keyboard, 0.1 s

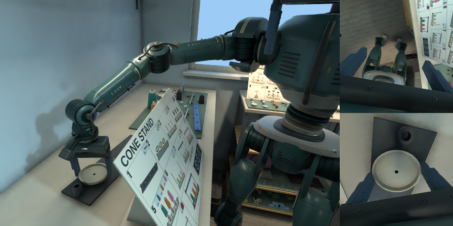R -227 433 476, 2 100 3, -100 2 -2, 88. L 237 38 349, 0 100 0, -76 0 65, 110. Base. Camera 1295, 1 42 91, 100 -3 0

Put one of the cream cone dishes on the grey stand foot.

R> f3 x5
